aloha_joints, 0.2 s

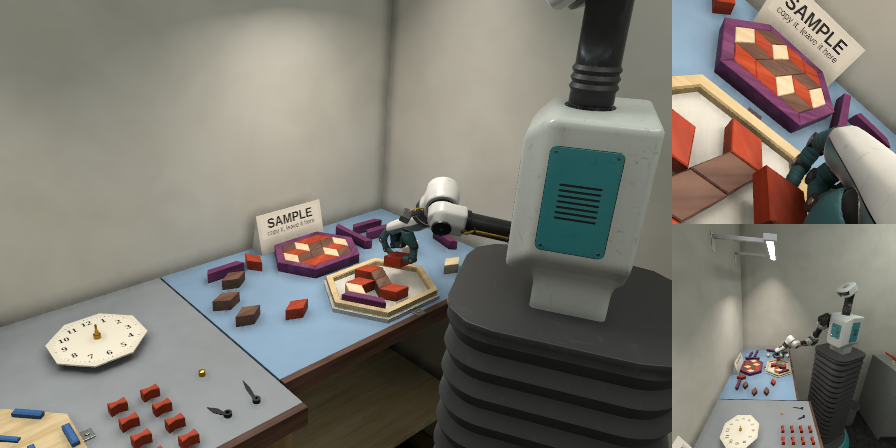R joints -19 33 125 5 -74 45, 353 -370 69, 1 0 -100, 90 -43 1, 19, tips 17 23 107, 17 69 108, 7 45 63, -10 43 56, -22 42 51. Torso joints 446. Base. Camera 11 919 730, 34 -85 -39, -93 -38 2
[-0.334, 0.576, 2.183, 0.092, -1.288, 0.791, 0.20, 0.017, 0.023, 0.107, 0.017, 0.069, 0.108, 0.007, 0.045, 0.063, -0.010, 0.043, 0.056, -0.022, 0.042, 0.051, 0.446, 0.000, 0.000, 0.000]

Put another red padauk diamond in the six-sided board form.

[-0.361, 0.486, 2.212, 0.008, -1.320, 0.786, 0.04, 0.017, 0.028, 0.105, 0.018, 0.062, 0.105, 0.007, 0.045, 0.063, -0.010, 0.044, 0.055, -0.022, 0.042, 0.051, 0.446, 0.000, 0.000, 0.000]
